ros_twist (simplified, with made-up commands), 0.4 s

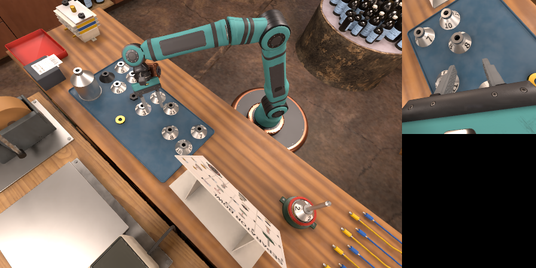R 794 -153 84, 4 65 -76, 100 -7 0, 54. Base. Camera 961 377 874, -31 -35 -88, -84 53 8

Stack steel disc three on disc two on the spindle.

twist: {linear: {x: 0.060, y: -0.127, z: -0.050}, angular: {x: 0.00, y: -0.02, z: 0.03}}
gripper: {position: 0.054}
cmd_vel: {linear: {x: 0.000, y: 0.000}, angular: {z: 0.000}}
